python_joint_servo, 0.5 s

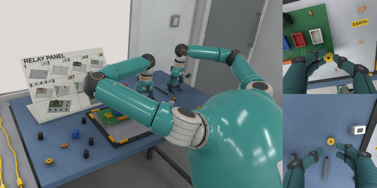R joints 120 66 -73 103 102 -94 -36, 512 -156 63, 1 0 -100, -18 98 0, 30, tips 0 -24 146, 12 23 147, -12 23 147. L joints 121 64 -72 116 104 -93 155, 445 117 60, 0 0 -100, -24 -97 0, 13, tips 0 14 144, 12 -16 145, -12 -15 146. Torso joints 355. Base. Camera -304 712 623, 70 -54 -46, -58 -81 8
right.servo_j([2.088, 1.155, -1.271, 1.798, 1.776, -1.635, -0.625])
right.gripper.move(0.030)
right.move_thumb(0.000, -0.024, 0.146)
right.move_index(0.012, 0.023, 0.147)
right.move_middle(-0.012, 0.023, 0.147)
left.servo_j([2.106, 1.125, -1.250, 2.019, 1.812, -1.616, 2.705])
left.gripper.move(0.013)
left.move_thumb(0.000, 0.014, 0.144)
left.move_index(0.012, -0.016, 0.145)
left.move_middle(-0.012, -0.015, 0.146)
torso.move(0.355)
base.move(0.000, 0.000, 0.000)

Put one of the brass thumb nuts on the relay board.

right.gripper.move(0.031)
right.move_thumb(0.000, -0.025, 0.146)
left.servo_j([2.084, 1.123, -1.259, 2.029, 1.788, -1.599, 2.709])
left.gripper.move(0.000)
left.move_thumb(0.000, -0.005, 0.134)
left.move_index(0.012, 0.001, 0.139)
left.move_middle(-0.012, 0.002, 0.139)
